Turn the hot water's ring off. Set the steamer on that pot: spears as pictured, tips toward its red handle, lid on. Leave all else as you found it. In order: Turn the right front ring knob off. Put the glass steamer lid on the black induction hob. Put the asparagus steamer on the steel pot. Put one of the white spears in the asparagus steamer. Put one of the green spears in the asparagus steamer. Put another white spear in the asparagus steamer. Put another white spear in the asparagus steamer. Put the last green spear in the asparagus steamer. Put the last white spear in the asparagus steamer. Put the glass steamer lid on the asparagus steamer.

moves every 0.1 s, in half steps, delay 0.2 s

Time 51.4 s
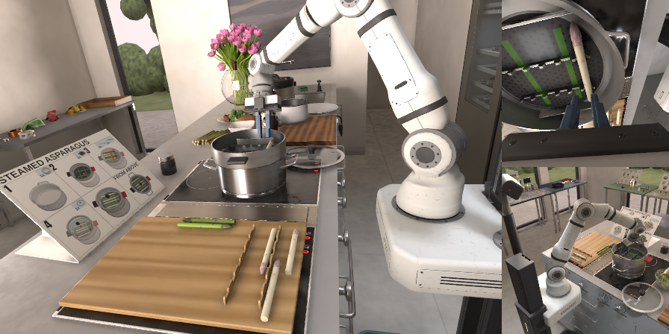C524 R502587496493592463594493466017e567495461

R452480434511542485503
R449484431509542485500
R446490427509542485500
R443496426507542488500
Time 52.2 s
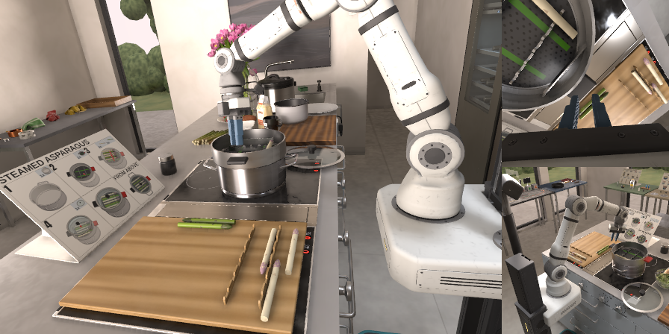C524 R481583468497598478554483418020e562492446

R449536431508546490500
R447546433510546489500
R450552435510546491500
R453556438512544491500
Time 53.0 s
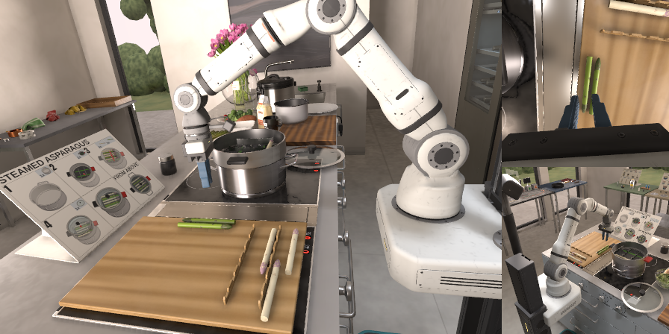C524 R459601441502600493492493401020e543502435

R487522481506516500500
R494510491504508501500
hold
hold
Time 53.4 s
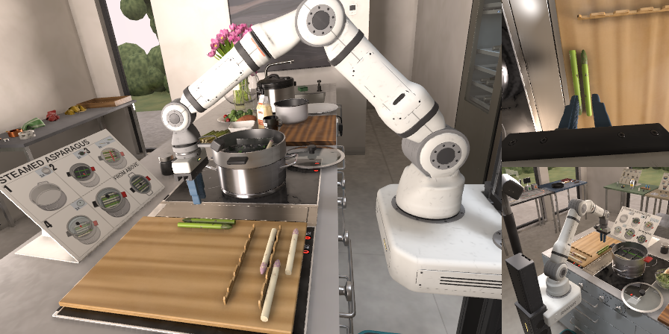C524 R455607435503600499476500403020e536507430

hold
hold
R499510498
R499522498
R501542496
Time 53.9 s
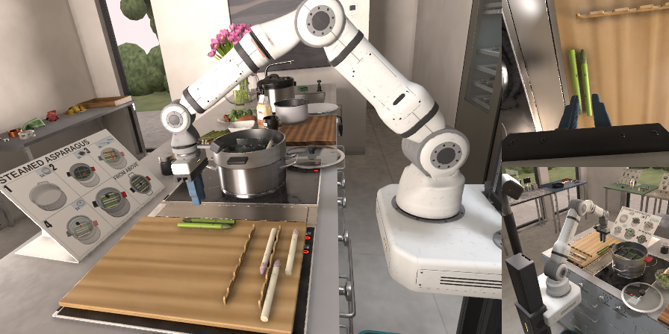C524 R455607435503600499475500403020e536507430

R501554496500498500500
R501558496
R499550498
R502538499
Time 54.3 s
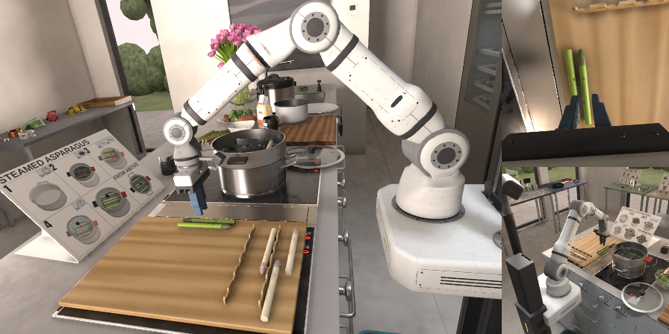C524 R455616434503600499476500403020e533510430

R502528499
R499520498
R499514496
R499512496
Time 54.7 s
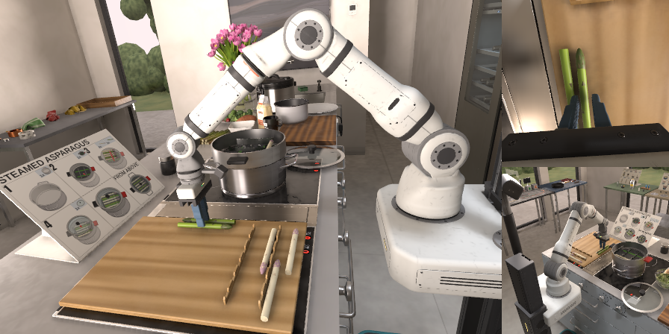C524 R455623434503600499476500403020e529513430

R499512498500500500496
R499508498
R500504500
R502500499500500500496
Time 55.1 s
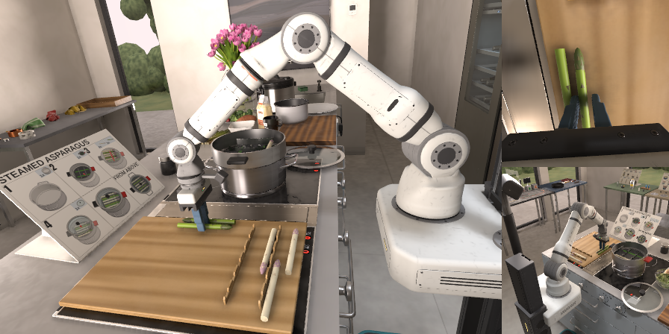C524 R454627434503600499476500403016e528514430

hold
R500500500500500500496
hold
hold
hold
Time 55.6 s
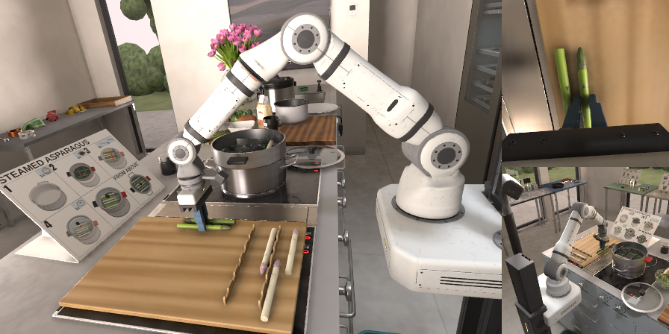C524 R454627433503600499476500403012e528515429

R500488500
R500474500
R502458501500498500500
R507450504500494500500
R518442514500482500500
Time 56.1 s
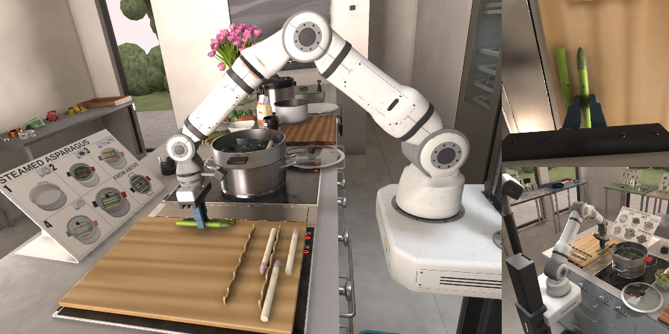C524 R454624433503600499476500403012e529514429

R529436523500472500500
R542428534498462501500
R550422541500458500500
R556420547499460498500
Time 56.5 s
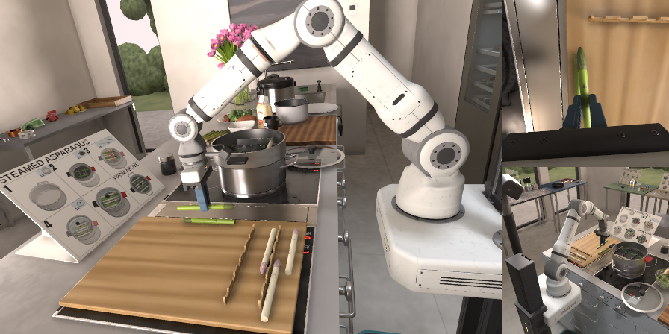C524 R459612437503600500491500400012e535507430

R557420551499464498500
R557426560500466500500
R556432566500464500500
R552442573500458500500
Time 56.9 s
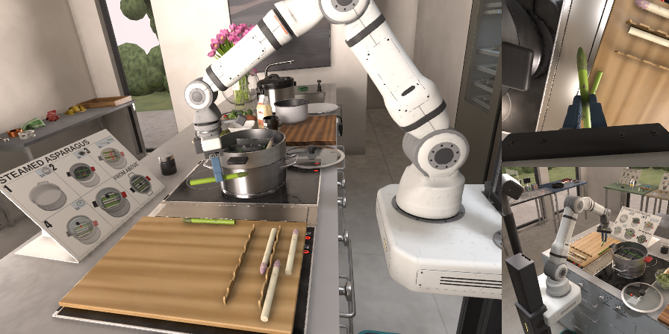C524 R470595447503600500519500402012e549497433

R547454577502454499500
R543466578501452498500
R539476579499452498500
R535484580500452500500
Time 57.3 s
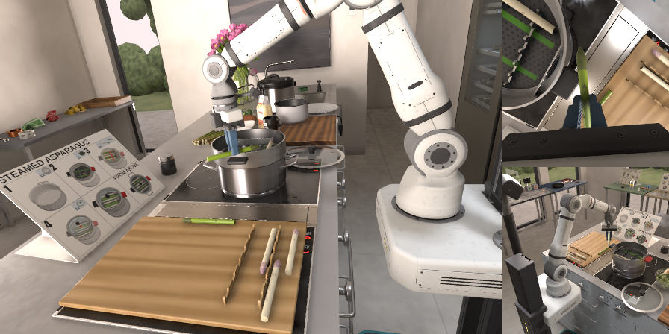C524 R481584462502600502548500412012e561491437

R535494580500452500500
R533500578500452500500
R531504579501452502500
R529508581501452502500
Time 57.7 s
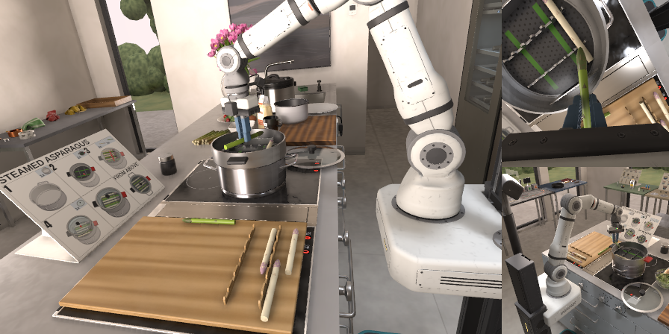C524 R489582478502600502575500434012e566490441

R531510581502454499500
R527512573502458499500
R522512562500464500500
R518508545501474502500
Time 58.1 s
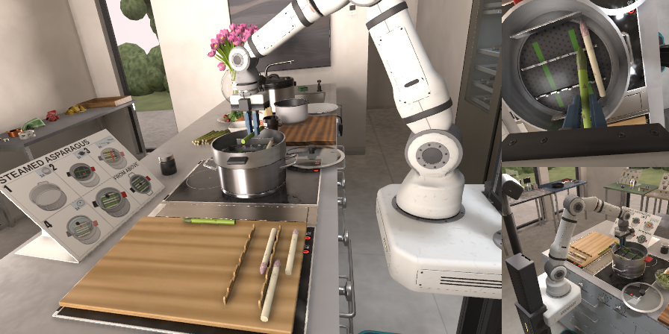C524 R495583494501600503592500462012e568490447

R512504530501484502500
R505502513502492499500
hold
hold
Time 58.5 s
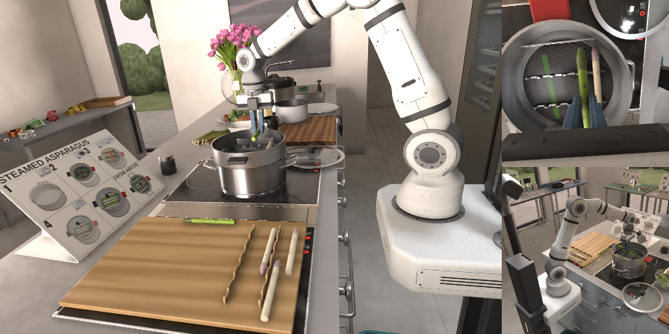C524 R499585503500600503598501478012e568491450

hold
R500510500
R499522498
R499540496
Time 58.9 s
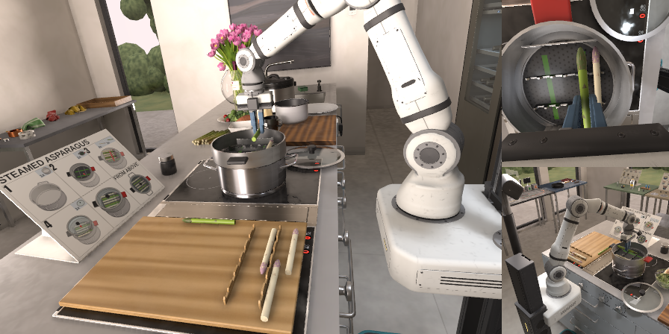C524 R499585503500600504598500478012e568491451

R499550496
R501548498
R500540500
R500530500
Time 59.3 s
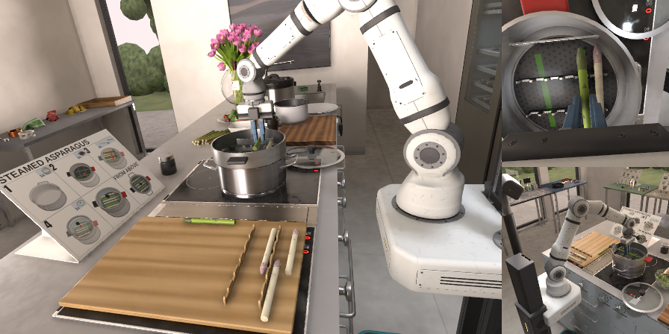C524 R499594503501600503598500478012e565492452

R500524500500500500510
R500514500500500500505
hold
hold
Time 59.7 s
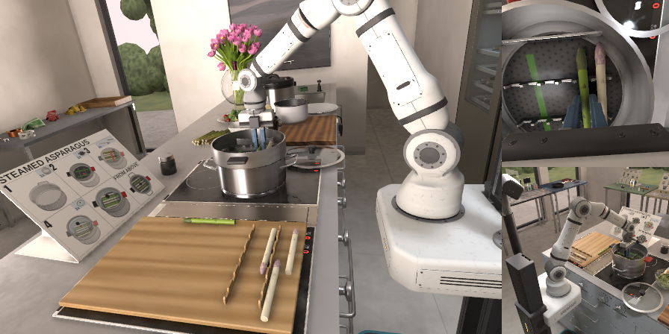C524 R498599503501600503598500478012e563494454

hold
hold
R500486500
R499472498
R501458498500502500500
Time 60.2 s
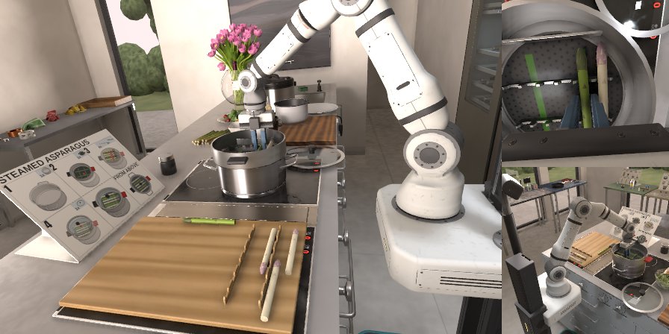C524 R499600503501600503598500478017e563494454

R500454494498506501500
R499458480498522499500
R497466464498538499500
R495472450499550496500
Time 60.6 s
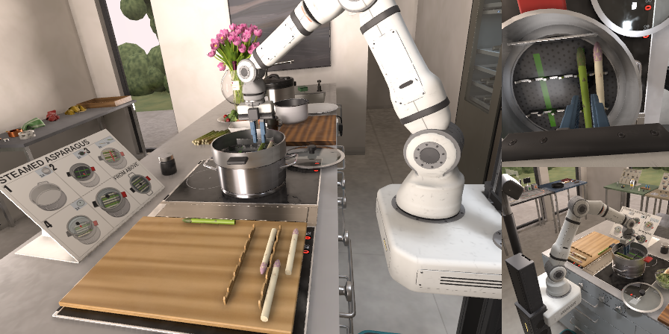C524 R499592502500600503597500475017e565492452

R498474445497556495503
R497478441497558495500
R497482441497558497500
R500486436499560496500
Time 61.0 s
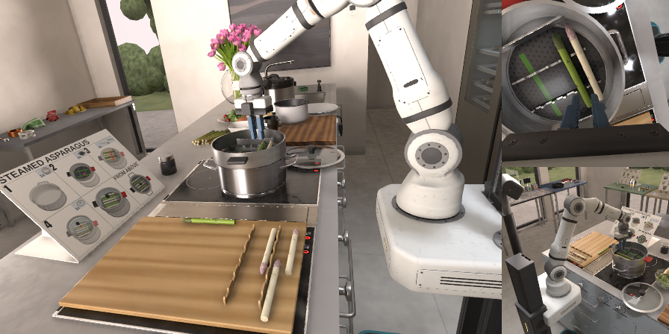C524 R498586491503600500582497442017e568490447

R501488434497560495500
R500490430497560495500
R502496427497558495500
R504500427495558495500
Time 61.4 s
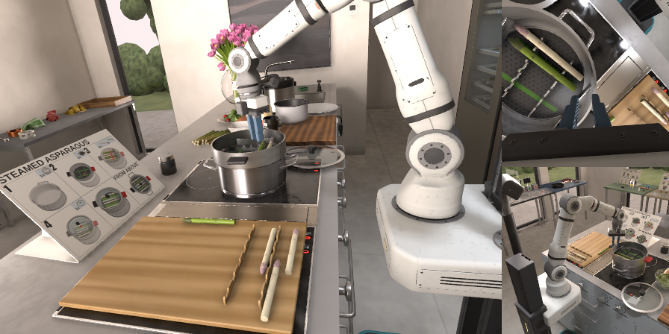C524 R497583478506600497550494414020e570489442

R507506426490558494503
R508512428488558495500
R508516430486558493500
R511520431483558492500
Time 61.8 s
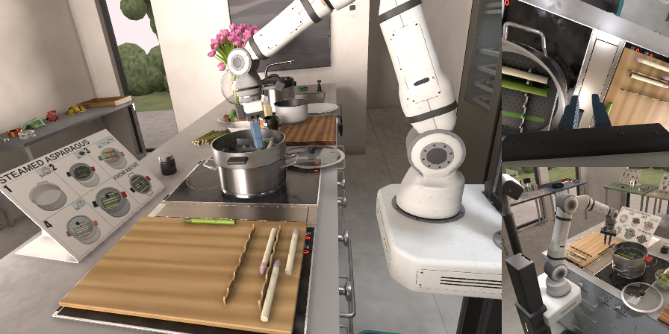C524 R498584463506599489511489401020e572487438

R513522432483556490500
R514524434483556490500
R514524434483556490500
R514524436480556489500
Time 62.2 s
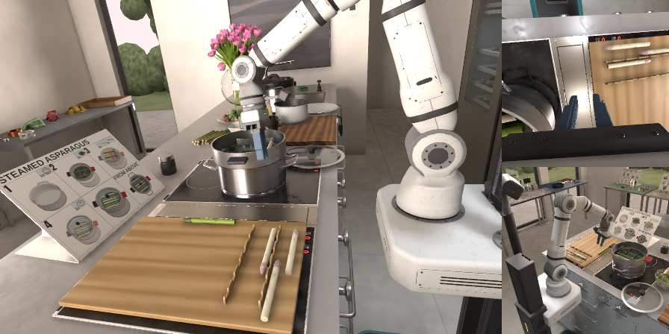C524 R500588450505597478474480405023e574487436

R515524438482554488500
R515526438484554488500
R517526438484554486500
R518526442483556484500
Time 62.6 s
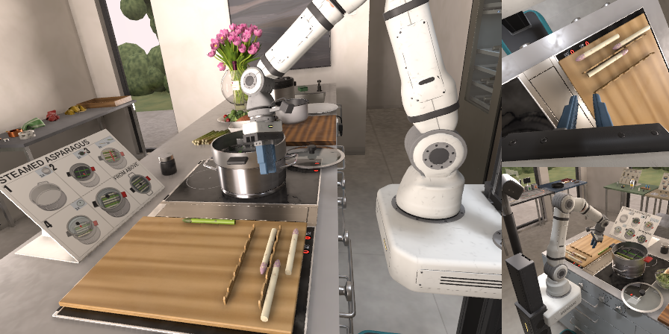C524 R503594435500593463434472430023e575486435

R518526444485556483500
R520526443485554483500
R520526443485552481500
R519526445484552479500
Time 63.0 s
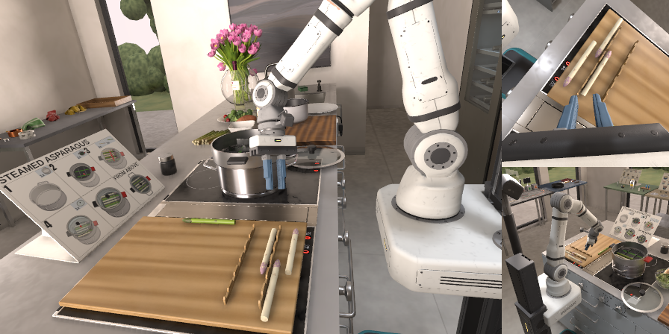C524 R506599423494589454410475465023e577486433

R517524448484552477500
R518522452484548477500
R518520458486544479500
R512514468490534484500
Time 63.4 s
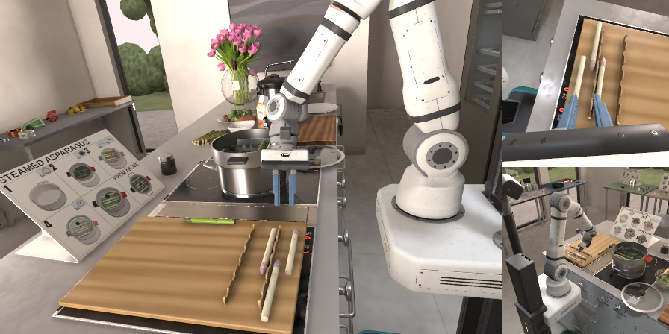C524 R509604413489585448401486498023e577485431

R509508479493522489500
R506504490497510495500
hold
hold
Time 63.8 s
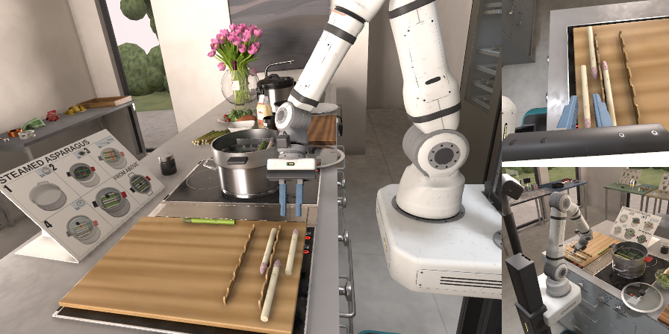C524 R512607405485582445403499524023e577486430

hold
R498510494
R497524490
R495546483
R496560478500498500500
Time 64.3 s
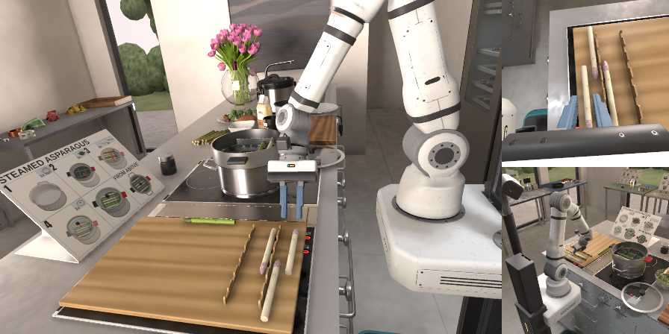C524 R512608405485582445403499525023e576486430

R497560480
R498550486
R500538494
R501530498500500500496
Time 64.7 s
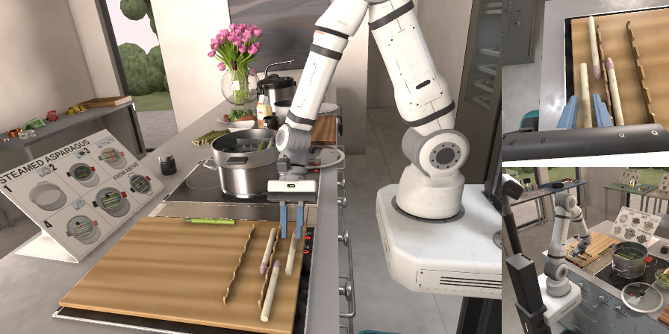C524 R511620401486582444403500524023e564490430

R500518500
R500508500
R500500500500500500496
R500500500
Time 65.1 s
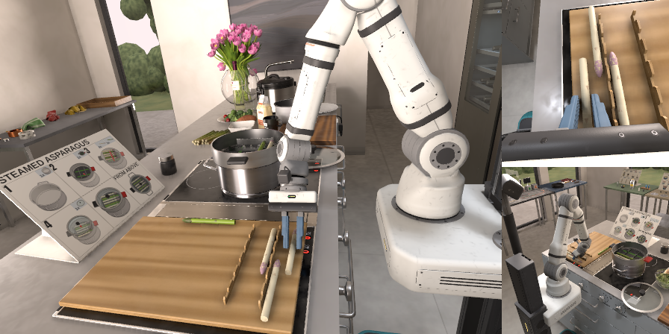C524 R511626400486582444403500524019e557493430

R500500500500500500496
R500500500
R500500500500500500497
hold
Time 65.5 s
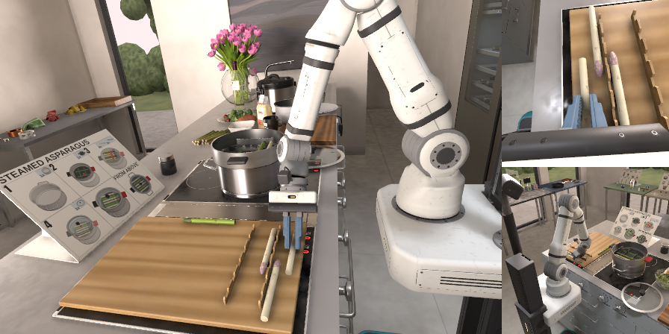C524 R511626400486582444403500524012e557493430

R500500500500500500497
R500500500500500500497
R500500500500500500497
R500498500500500500497
R500486500500500500497
R500474500500500500497
R501462504500500500497
R499454511500500500497
R493448529
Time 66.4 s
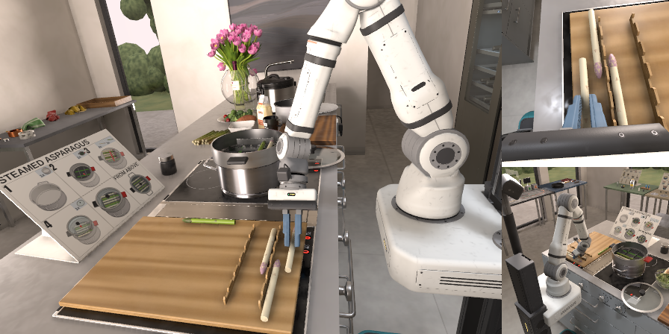C524 R511623400486582444403500524012e559492430

R490444548
R485438570
R482436581500498500500
R480434588
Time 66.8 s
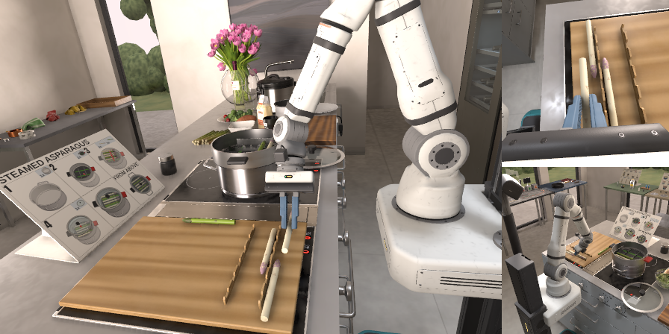C524 R510613406486582444403500524012e569488431

R480436590
R479436592
R479440594
R480444596
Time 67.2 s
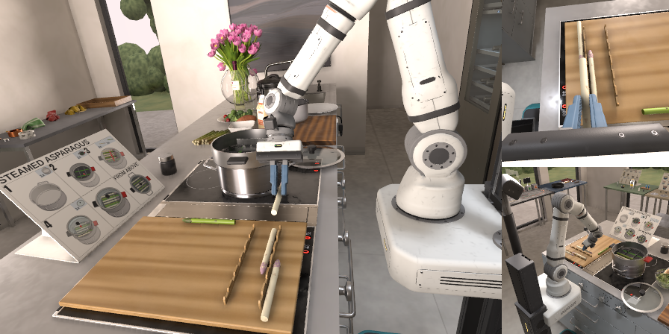C524 R507601421486582444403500523012e577486435

R478448597
R479452601500498500500
R477460603
R476468606
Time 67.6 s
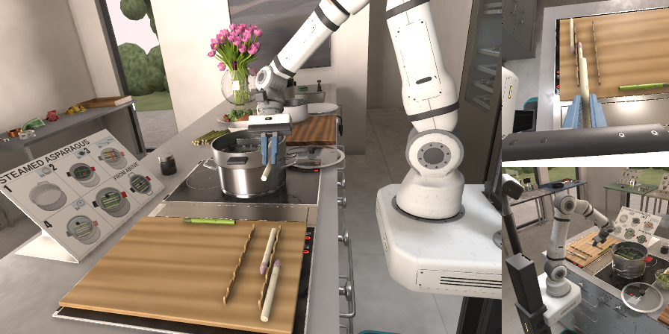C524 R503587443487582444403500523012e577486440

R476478607
R477490609
R477500609
R477508609
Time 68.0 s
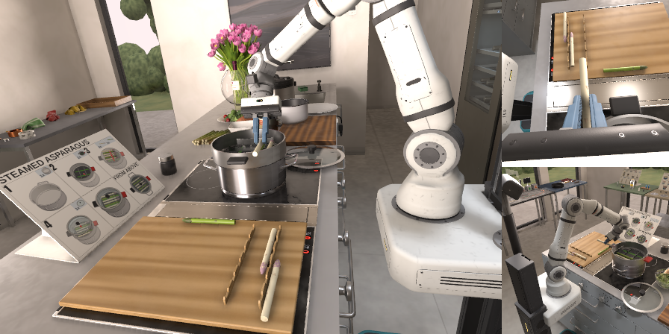C524 R499581462487582444403500522012e572489449

R476512607
R480514598
R482514583500498500497
R487512559
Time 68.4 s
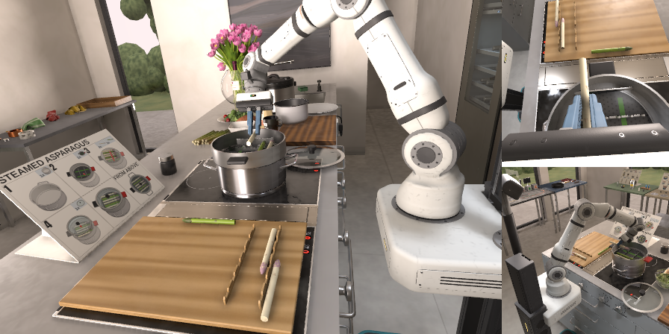C524 R494581488487582444402500522012e563497462

R491508537
R496504518
hold
hold
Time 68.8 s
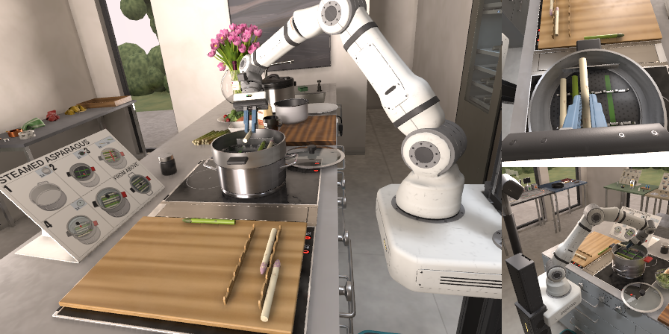C524 R492583501488582444402500521012e558504471

hold
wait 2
R502510501
R502522501
R503540503
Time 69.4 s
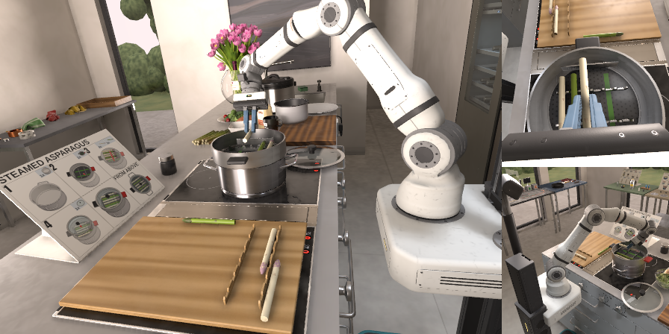C524 R491584502488582444402500521012e558504472

R503552503
R503550503501502502500
R502540501
R502530499
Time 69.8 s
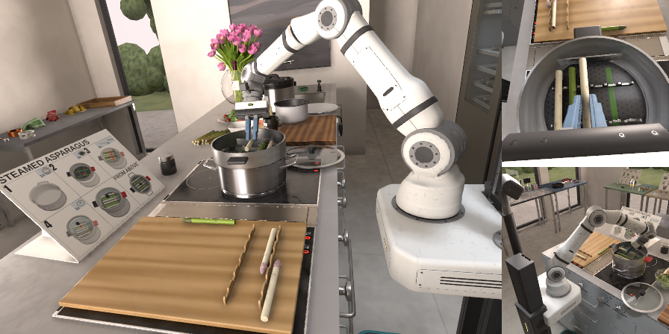C524 R492591503488582444402500521012e557506474

R500526500500500500505
R500516500
hold
hold
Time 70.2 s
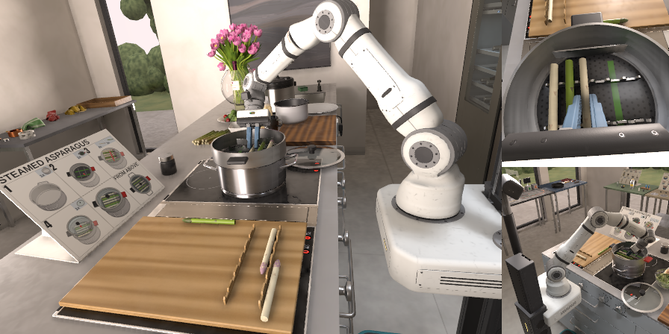C524 R492598503487582444402499522012e555508475

hold
hold
R501486502
R500472500
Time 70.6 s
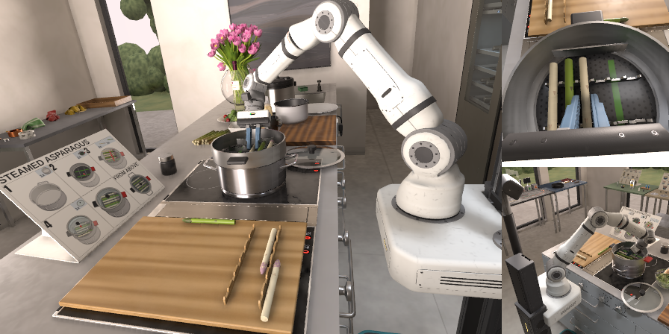C524 R492599503487582444402499522017e555508475

R499458498
R500452492
R502452468
R505456441498502501503
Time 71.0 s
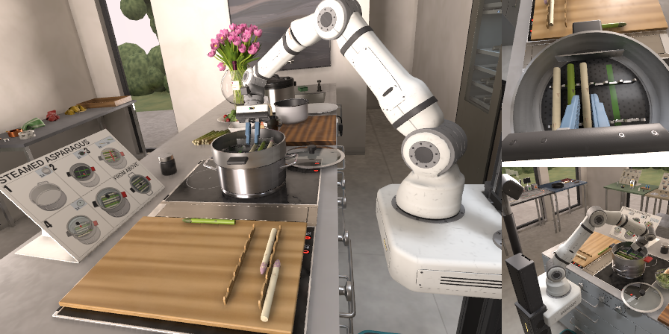C524 R492593503487582444402499522017e556506474

R506460414
R507466399499502502500
R507478391499502502500
R509488386
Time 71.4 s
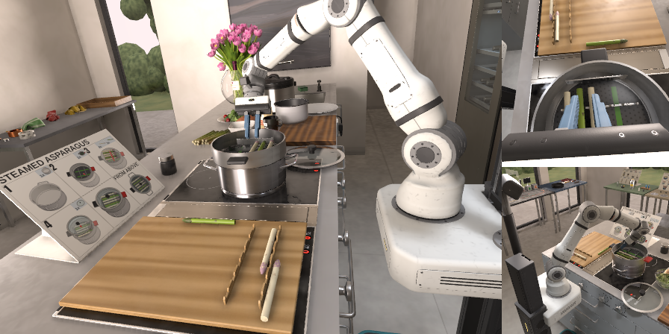C524 R493584490486582444403499523020e561499466

R509502386496500499500
R508512388
R509524392
R509534392
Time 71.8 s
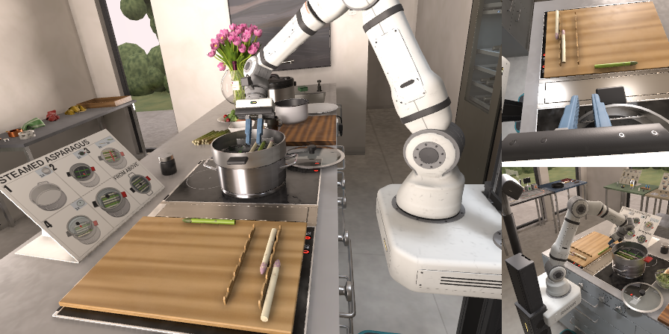C524 R494583466485580443403499524020e568492452

R512540394
R510542396502500499503
R511544398
R511546398
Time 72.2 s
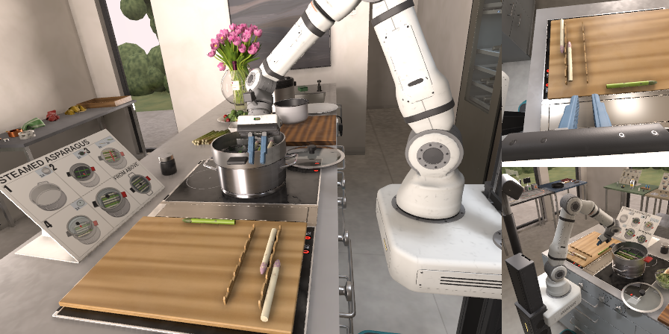C524 R496590444485580442403499524020e570489444

R511546398499500498500
R509546400
R509542409502500499500
R508538421502500499500
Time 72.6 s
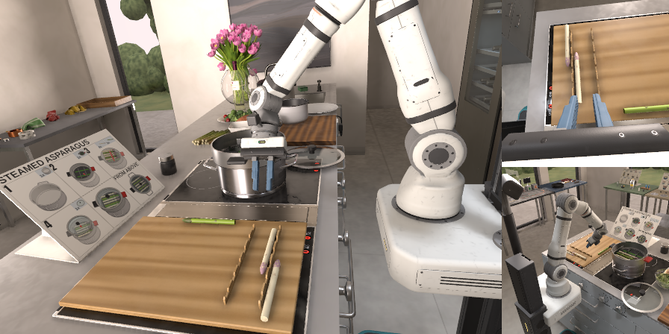C524 R497600422486581443403500524023e570488437

R506526443
R503516464500500500500
R502508483
hold
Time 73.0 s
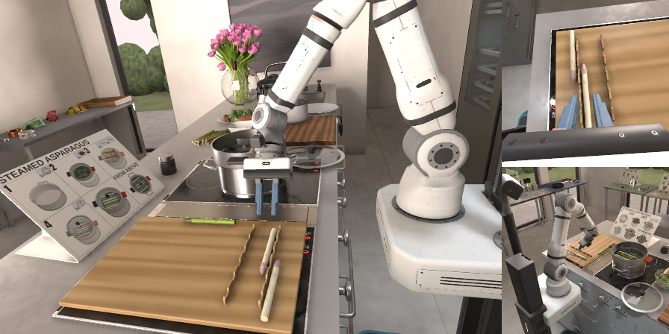C524 R499607409486582444403500524023e567489432

R500500500500500500500
hold
R500500500
R498506494
R497516488
